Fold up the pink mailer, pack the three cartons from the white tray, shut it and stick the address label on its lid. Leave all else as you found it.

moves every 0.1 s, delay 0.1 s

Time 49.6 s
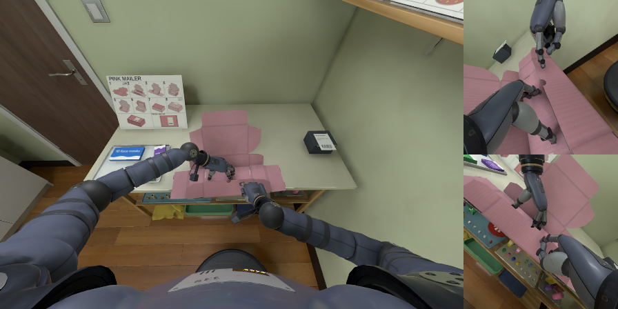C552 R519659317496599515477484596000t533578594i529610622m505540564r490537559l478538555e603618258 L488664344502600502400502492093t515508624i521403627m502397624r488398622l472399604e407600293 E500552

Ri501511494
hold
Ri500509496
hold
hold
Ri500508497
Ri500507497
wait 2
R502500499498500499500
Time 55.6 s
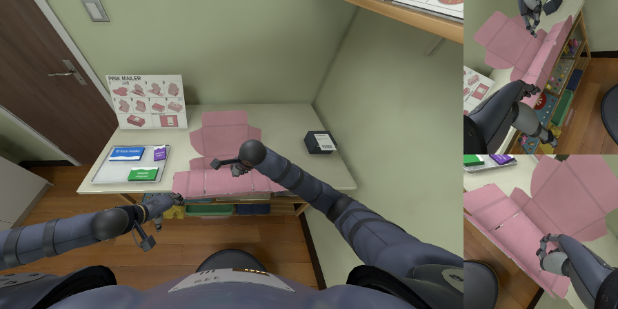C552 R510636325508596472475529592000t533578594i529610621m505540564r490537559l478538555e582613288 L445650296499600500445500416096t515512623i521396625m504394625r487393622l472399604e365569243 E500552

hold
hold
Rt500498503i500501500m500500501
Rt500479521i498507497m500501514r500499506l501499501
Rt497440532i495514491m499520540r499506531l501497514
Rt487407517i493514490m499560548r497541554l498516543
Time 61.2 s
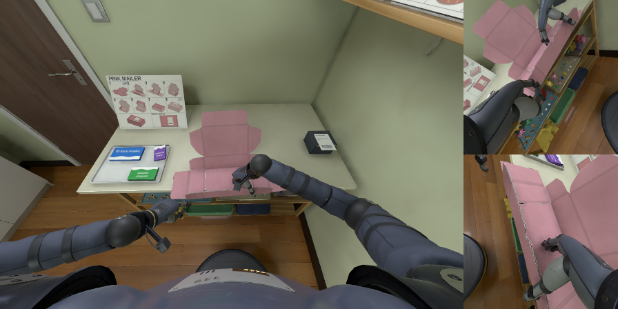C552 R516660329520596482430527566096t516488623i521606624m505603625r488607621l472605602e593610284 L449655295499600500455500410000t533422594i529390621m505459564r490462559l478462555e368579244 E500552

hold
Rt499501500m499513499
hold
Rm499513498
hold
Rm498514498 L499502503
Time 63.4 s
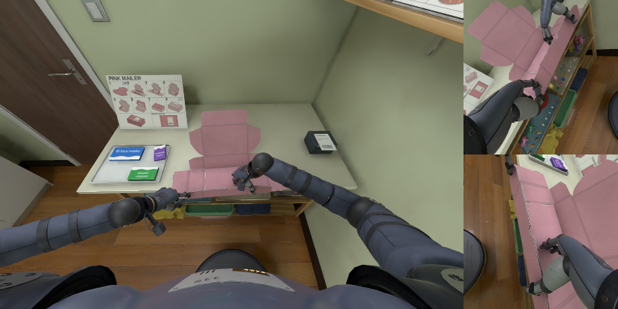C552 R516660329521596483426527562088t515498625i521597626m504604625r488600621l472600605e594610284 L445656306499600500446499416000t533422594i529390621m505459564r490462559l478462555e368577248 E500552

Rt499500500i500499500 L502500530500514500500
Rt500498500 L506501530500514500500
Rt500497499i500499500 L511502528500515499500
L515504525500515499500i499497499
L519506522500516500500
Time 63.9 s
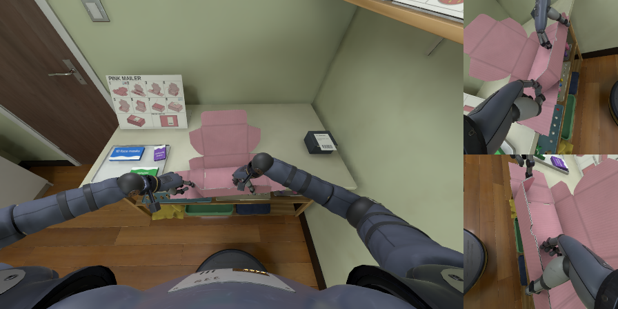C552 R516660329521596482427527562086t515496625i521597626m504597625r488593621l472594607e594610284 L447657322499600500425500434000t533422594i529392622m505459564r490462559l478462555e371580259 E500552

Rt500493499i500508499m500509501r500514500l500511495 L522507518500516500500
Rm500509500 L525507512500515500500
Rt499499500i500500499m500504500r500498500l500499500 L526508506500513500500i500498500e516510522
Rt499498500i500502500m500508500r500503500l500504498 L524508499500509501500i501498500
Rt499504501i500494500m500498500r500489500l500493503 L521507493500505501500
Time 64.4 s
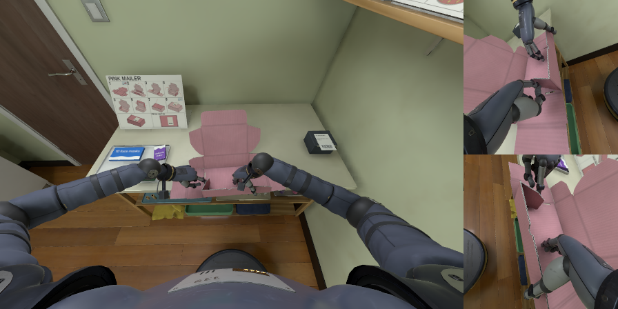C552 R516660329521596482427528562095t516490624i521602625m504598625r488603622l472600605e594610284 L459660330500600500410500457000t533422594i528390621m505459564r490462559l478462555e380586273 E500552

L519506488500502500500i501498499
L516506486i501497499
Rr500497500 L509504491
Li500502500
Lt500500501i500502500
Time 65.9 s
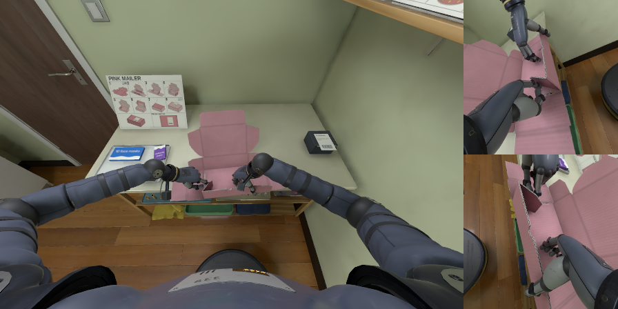C552 R516660329521596482427528562086t515494625i521595625m504596625r488591622l473590609e594610284 L459662330499600500408499461000t532422595i529390622m505459564r490462559l478462555e381587274 E500552

L480500500
L480500496
L482500494
L489501496
L496501499
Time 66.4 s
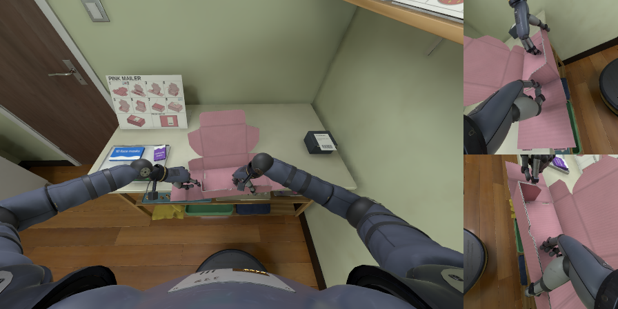C552 R516660329521596482427528562086t515494625i521595625m504596625r488591622l473590609e594610284 L449662329499600500408499461000t532422595i529390622m505459564r490462559l478462555e376583269 E500552

L500500500
hold
L499500500
L491495501499493499500
L482490502497486498500
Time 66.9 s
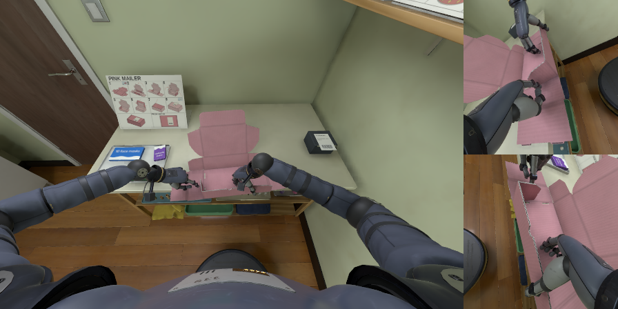C552 R516660329521596482427528562086t515494625i521595625m504596625r488591622l473591609e594610284 L447662329499600500408499460000t532422595i529390622m505459564r490462559l478462555e376583268 E500552

L478488503497483498500
L478488505497483499500
L479489512497484499500
L481490521496485499500
L484493534495487501500
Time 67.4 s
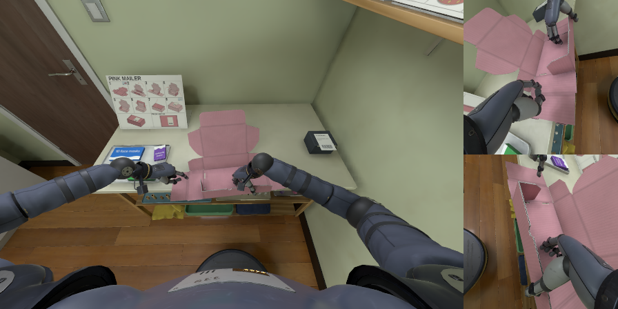C552 R516660329521596482427528562087t515494625i521595625m504596625r488591622l473591609e594610284 L435656333503600494425499434000t532422595i529390622m505459564r490462559l478462555e371577262 E500552

L489496546495489502500e513507527
L497504550496493501500e520512535
L505512548498496501500
L514514538
L520510526
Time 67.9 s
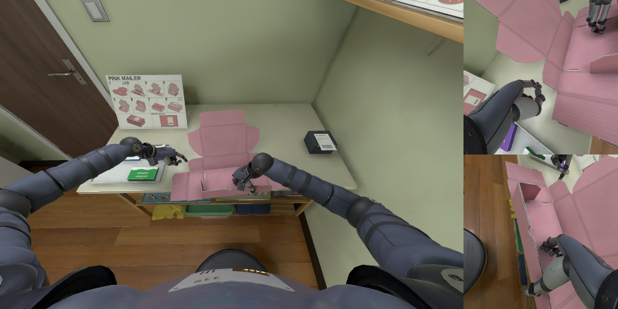C552 R516660329521596482427528562086t515494625i521595625m504596625r488591622l473591608e594610284 L433657356503599488436493424000t532422595i529390622m505459564r490462559l478462555e380582276 E500552

L519502505500500501500
L515493487
L508488477499499501500
L504488474498496502500
L506488474497492502500
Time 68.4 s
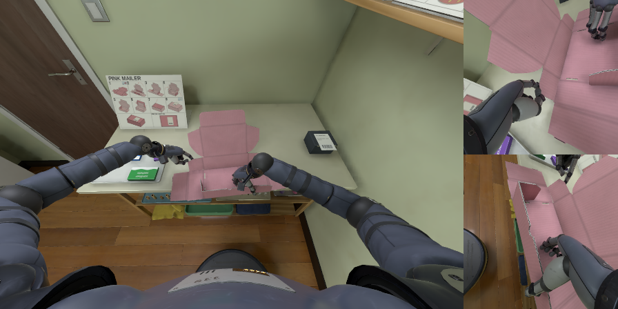C552 R516660329521596482427528562086t515494625i521595625m504596625r488591622l473591608e594610284 L441655353502599486437491423000t532422595i529390622m505459564r490462559l478462555e382583280 E500552

L512489475496488503500
L517490478495487503500
L521490480495486502500
L525492483496486502500
L528494486497487501500
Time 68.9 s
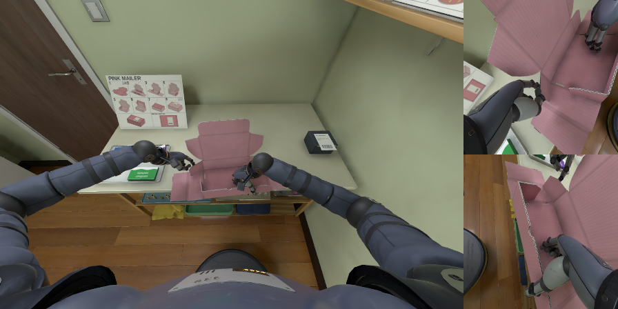C552 R517660329521596482427528562086t515494625i521595625m504596625r488591622l473591608e594610284 L449649341501598480458482411000t532422595i528390622m505459564r490462559l478462555e379581276 E500552

L530497490498490500500i502499499e512508512
L531500495498493500500
L530504500499496500500
L529509503
L524513506
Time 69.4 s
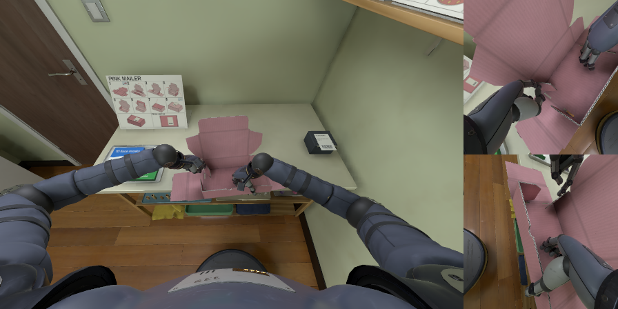C552 R516661329521596482427528562086t515494625i521595625m504596625r488591622l473591608e594610284 L464649337504597477471479406000t532422595i529391621m505459564r490462559l478462555e386587282 E500552

L519516508
L515517509i501499500
L512516509
L507510507
L503504503
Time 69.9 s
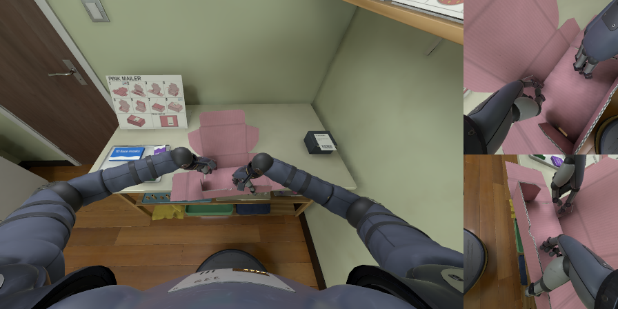C552 R516661329521596482427528562086t515494625i521595625m504596625r488591622l473591608e594610284 L473657341503597477471479407000t532422595i530390621m505459564r490462559l478462555e395593287 E500552

hold
Li500499499
hold
L499499500i499499500
L495494498
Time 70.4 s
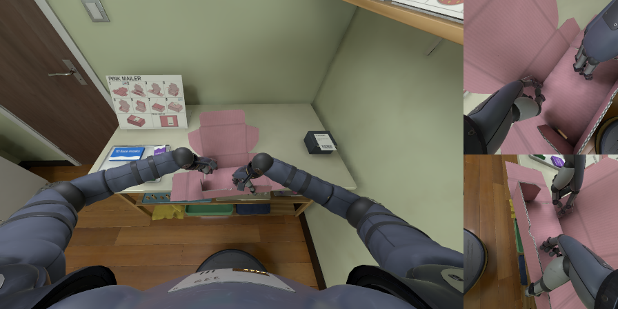C552 R516661329521596482427528562086t515494625i521595625m504596625r488591622l473591608e594610284 L474658341503597477471479407000t532422595i530390621m505459564r490462559l478462555e396594288 E500552

L490488495
L487485494
L486485494
L485485496
L483486498
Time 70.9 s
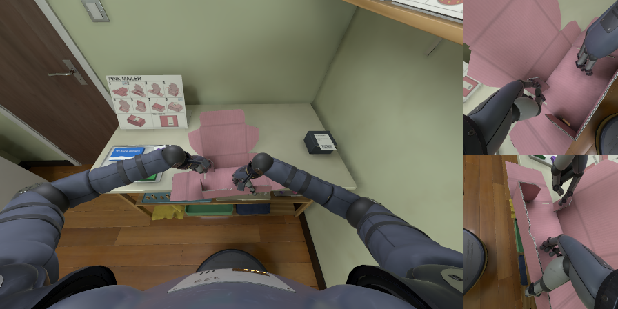C552 R516661329521596482427528562086t515494625i521595625m504596625r488591622l473591608e594610284 L467651338503597477471479407000t532422595i529390621m505459564r490462559l478462555e391590285 E500552

L482490498e486487493
L481495498
L479499500
L479502502500501500500
L478504499503507499500i500501500
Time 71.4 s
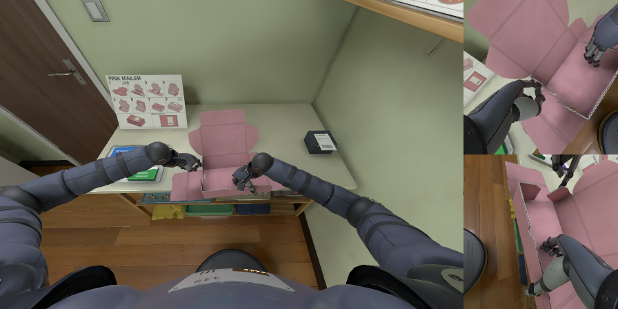C552 R516660329521596482427528562086t515494625i521595625m504596625r488591622l473591608e594610284 L457647338503597477471479407000t532422595i529390621m505459564r490462559l478462555e383584280 E500552

L477506493506514498500
L476507488508519497500
L477507486509521496500
L479509485510520494500
L481510484511518493500
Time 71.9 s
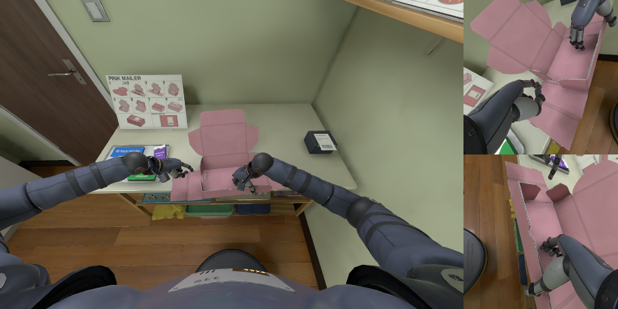C552 R517660329521596482427528562086t515494625i521595625m504596625r488591622l473591608e594610284 L444650333504599490443494418000t532422595i529391621m505459564r490462559l478462555e374578268 E500552

L485509485510514492500
L490508487509509492500
L493509489508507492500
L494509489508507493500
L495508490508505493500
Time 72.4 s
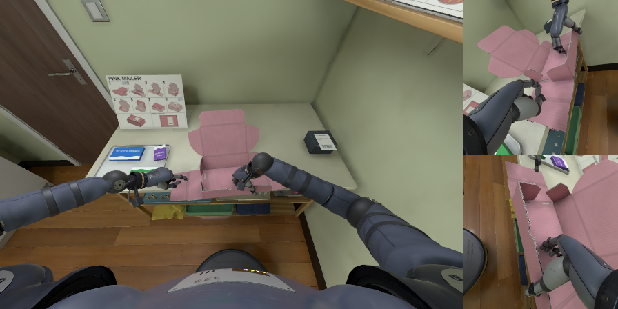C552 R516660329521596482427528562086t515494625i521595625m504596625r488591622l473591608e594610284 L438655326518598506428517433000t532422595i529391621m505459564r490462559l478462555e368572257 E500552

L496507490507504493500
L497507490506505493500
L497508490507505492500
L496510488509505491500e506526471
L495511486510506489500
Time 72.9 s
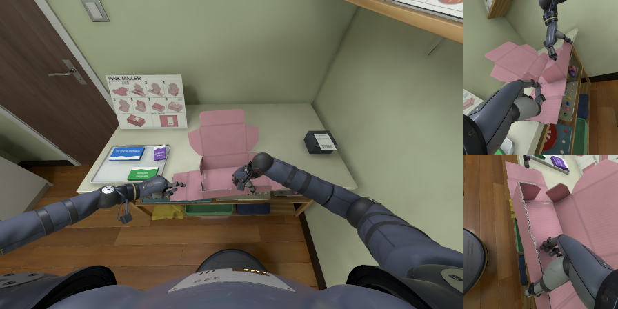C552 R516660329521596482427528562086t515494625i521595625m504596625r488591622l473591608e594610284 L437659321532593517426536443000t532422595i529391621m505459564r490462559l478462555e368578246 E500552

L494513484512507487500e515535468
L493515482514508486500e522541467
L493515481513507487500e525540472
L496509488507504492500
L500504497502502497500
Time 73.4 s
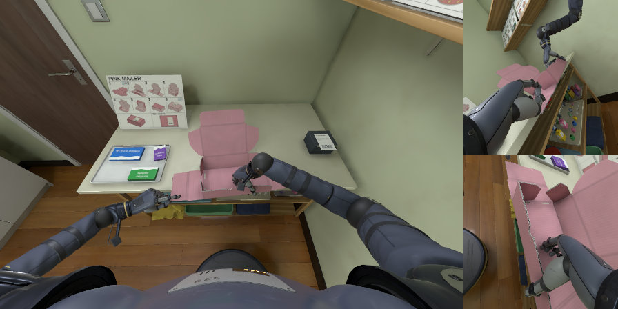C552 R517660329521596482427528562086t515494625i521595625m504596625r488591622l473591608e594610284 L434665312555578531432563462000t532422595i529391621m505459564r490462559l478462555e377597230 E500552

hold
hold
hold
hold
L501499500
L501499499
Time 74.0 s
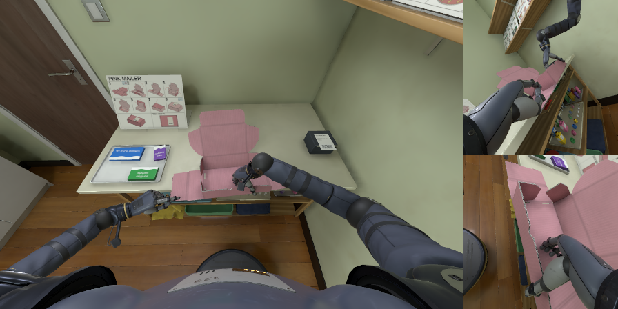C552 R516660329521596482427528562086t515494625i521595625m504596625r488591622l473591608e594610284 L434666312556577531433564463000t532422595i529391621m505459564r490462559l478462555e379599229 E500552

hold
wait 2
Lt500503504i499500500m500501502
Lt499520518i497501501m500501517r500502505l500501501
Lt492554531i495502502m500484546r499498536l502506516
Lt487578524i494503503m499456556r496466560l499490544
